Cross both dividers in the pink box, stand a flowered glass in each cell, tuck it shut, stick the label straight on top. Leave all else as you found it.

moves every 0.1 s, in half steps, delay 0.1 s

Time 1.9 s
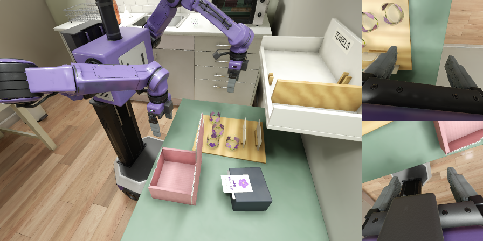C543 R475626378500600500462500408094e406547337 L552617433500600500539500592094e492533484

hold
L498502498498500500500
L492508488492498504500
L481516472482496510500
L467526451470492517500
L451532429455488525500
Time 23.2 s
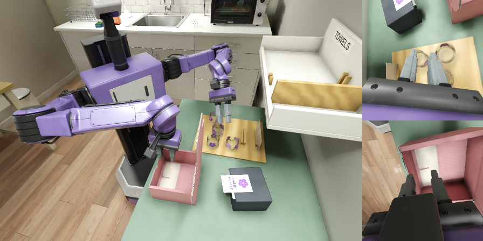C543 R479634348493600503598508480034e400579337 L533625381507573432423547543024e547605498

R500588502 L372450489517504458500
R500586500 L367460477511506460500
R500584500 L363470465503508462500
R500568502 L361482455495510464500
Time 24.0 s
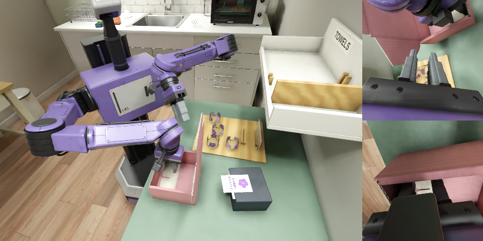C543 R479656349491600502598509481034e403589334 L493615372533569435451571550024e543579456

R498502500500500500519 L371514443465522473500
L387516436461524475500
L401516432459524475500
L418518426457522475500
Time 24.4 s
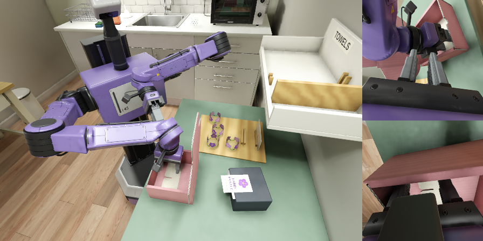C543 R479657349492600502598508481056e402589334 L473617363535551421467585541024e530571437

L434518419457518475500
R500496500 L448520413457516475500
R502490498500500498500e498504498 L460522411457514473500
R518490496498500490500 L468520409457512473500
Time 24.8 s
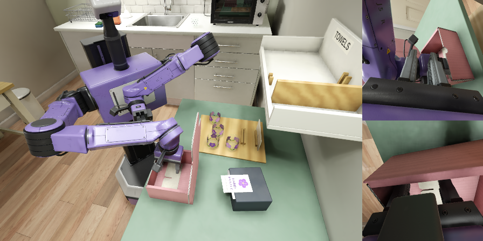C543 R479657349492600502598508482056e402589334 L462619351532528409483596523024e516568425

R534492493496500482512 L474518415459510473500
R532496493 L481512436470508481500
hold
L498502484492502494500
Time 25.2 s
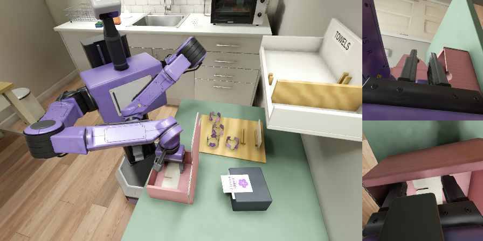C543 R483655348498600500598502481068e402590333 L457623338529504404498600503024e503569416

R504500500500500498500
hold
R500500500
hold
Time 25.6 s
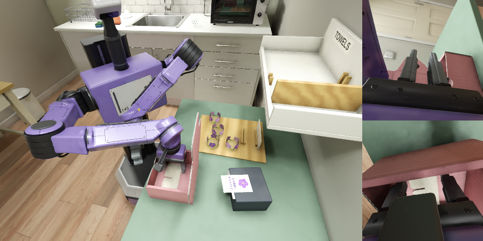C543 R484655348500600500598500481068e402590333 L457623336528500404500600500024e501570415

hold
R498504498
R494510496
R494514496
R496516498
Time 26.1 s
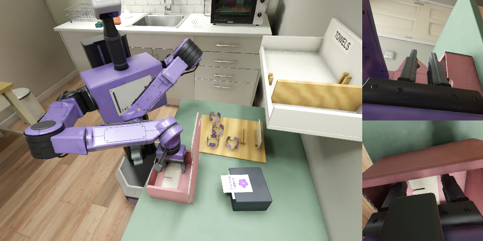C543 R484656348500600500598500481068e402590333 L457623336528500404500600500024e501570415

R498512500
hold
hold
hold
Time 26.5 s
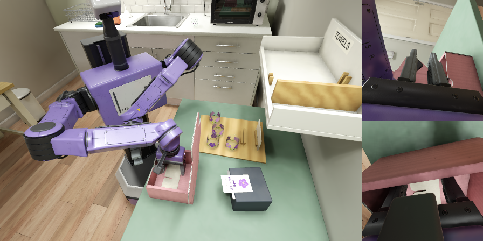C543 R483658348500600500598500481068e401591333 L457623336528500404500600500024e501570415

R500500500500500500488
hold
hold
hold
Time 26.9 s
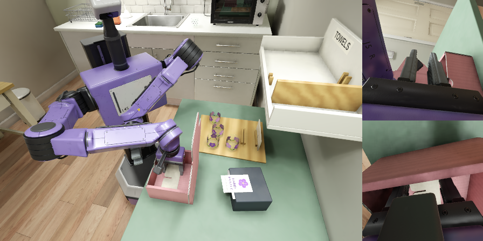C543 R483658348500600500598500481059e401591333 L457623336528500404500600500024e501570415

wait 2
R500494500
R500464500
R500430500e494470508
R500400500e492456512
R498388500e492450516
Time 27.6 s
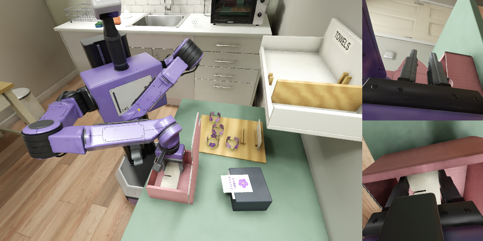C543 R483652347500600500598500481059e401589333 L457623336528500404500600500024e501570415

R494386498500508500500e488444518
R490388494500520500500e484440522
R484390490500534500500e481438524
R480396488500540500500e477440524
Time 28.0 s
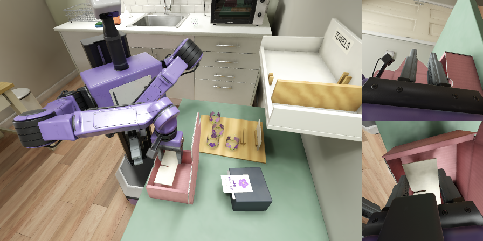C543 R482635347500600500597500476059e399581336 L457623336528500404500600500024e501570415

R482424490500532500500
R488456494500520500500
hold
hold
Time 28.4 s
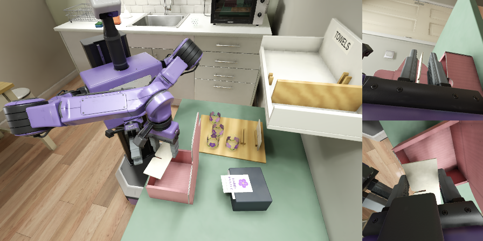C543 R480624346500600500592500461059e396574339 L457623336528500404500600500024e501570415

hold
hold
L520500494
L538500483
L554500477
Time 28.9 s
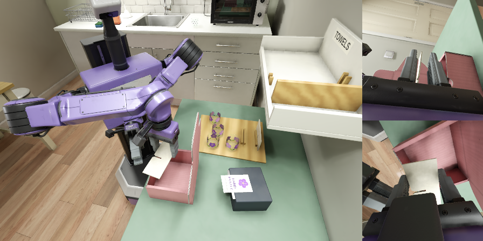C543 R480623345500600500592500460059e396573339 L457623336528500404500600500024e501570415

L557500475500498500500
L546500481
R500500500 L530500487
hold
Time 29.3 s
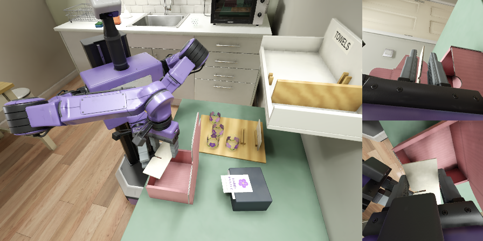C543 R480623345500600500592500460059e396573339 L465623333529500404500600500024e507571417

hold
hold
L500500500500500500476
hold
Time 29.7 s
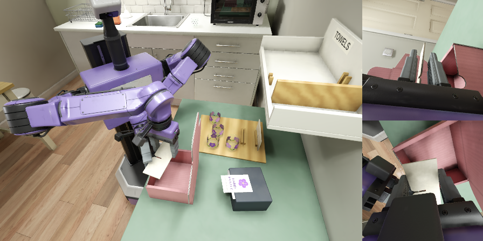C543 R480623345500600500592500460059e396573339 L467623332529500404500600500024e508571417

hold
L500498500
hold
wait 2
R500500500500500500510
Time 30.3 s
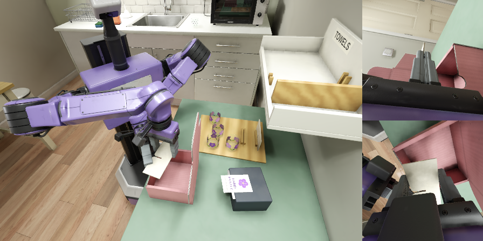C543 R480623345500600500592500460059e396573339 L467623332529500404500600500002e508571417

R500500500500500500509
hold
hold
R500496500
R502478498
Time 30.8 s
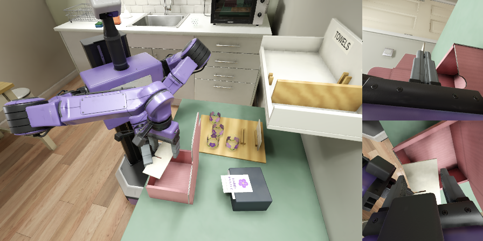C543 R480623345500600500592500460068e396573339 L467623332529500404500600500002e508571417

R502458492502500496500
R501446472506500492500
R501448448512500484526 L502500500502500502500
R496460416516500480500 L506500498506498514500
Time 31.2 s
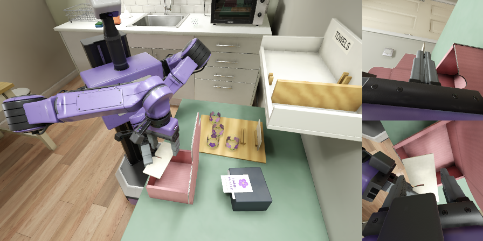C543 R480618344502600502592498460068e396572340 L467623332529500404500600500002e508571417

R490472392519500476500e467542469 L514500496511496530500
R485488378522500478500 L520500494513494542500
R481500372524500478500 L524500494515494548500
R479514372524500480500 L524498494517494550500
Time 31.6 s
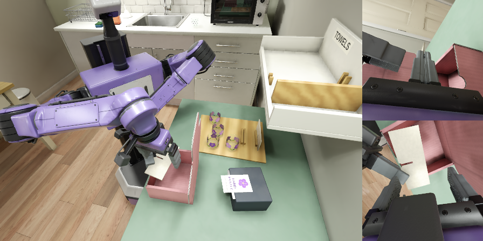C543 R479613328514598512591492460094e391576336 L469623331531509405486599505002e513573419

R477524372526500479500 L524498496517494552500
R475532374526500479500 L524498496517494552500
R476534382526500481500 L524500498517494552500
R480528414518502486500 L522498496515494552500
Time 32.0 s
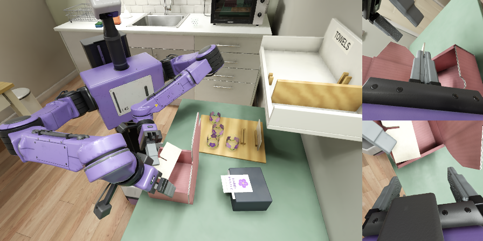C543 R476617308524594526590488459094e390584332 L473623331529525408459591512002e523579422

R489516450 L522498498515494552500e548548523
R496506480504500496500 L522498498515494552500e544550521
L520498500515494550500e540548521
R500500500500500500500 L520498500515494550500
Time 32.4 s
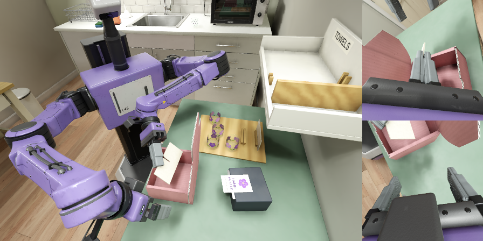C543 R474619300529590532589486457094e392589331 L476623330523540411436575517002e530586426

L520498500517494552500
L520498498517494552500
L520496500515494552500
L520496500515494552500
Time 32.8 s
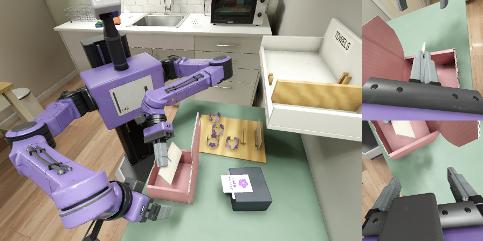C543 R474619300529590532589486457094e392589331 L479622330513552416418553520002e536592429

L518496500515494552500
L518498500515494552500
L518496500515494552500
L518496502513494552500
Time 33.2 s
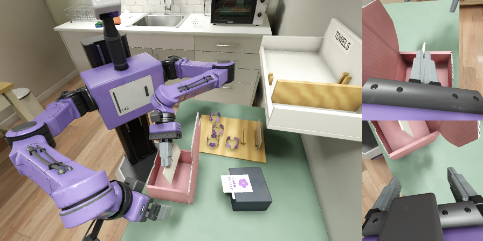C543 R474619300529590531589486457094e392589331 L482622330500561420406527520002e540599433

L516494502513494550500
L512496502509496536500
L506498500506498522500
hold
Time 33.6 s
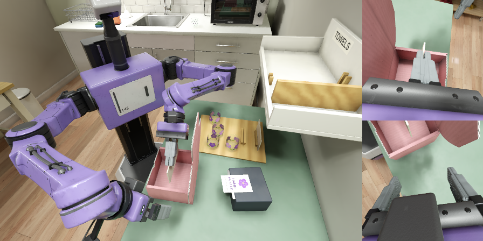C543 R474619300529590531589486457094e392589331 L484621330487564424402503519002e542604435

L500500500
hold
hold
L500520500500498500500
L498542500
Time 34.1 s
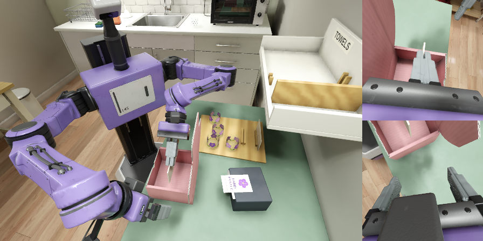C543 R474619300529590532589486457094e392589331 L484621330486564425402500518002e542605436

L498570500
Re500500500 L498588500500498500500e502548504
L498600500
L498600502
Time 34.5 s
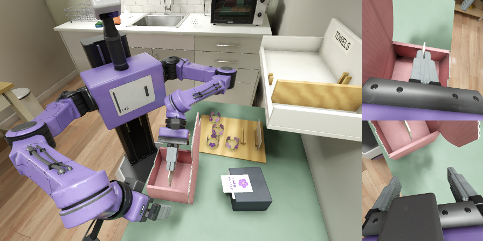C543 R474619300529590532589486457094e392589331 L484629330487564425402500517002e543609436

L498580502
L500554502
L500530500
hold
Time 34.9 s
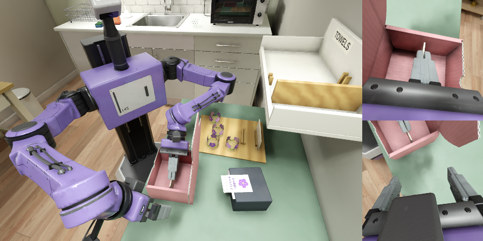C543 R474619300529590532589486457094e392589331 L484643330487564425401500517002e543616437

hold
L500502502500500500511
hold
hold
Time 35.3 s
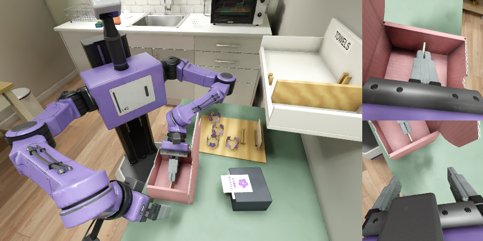C543 R474619300529590531589486457094e392589331 L484644330487564425401500517012e543617437

hold
hold
hold
L500472500500500500511
L500448504
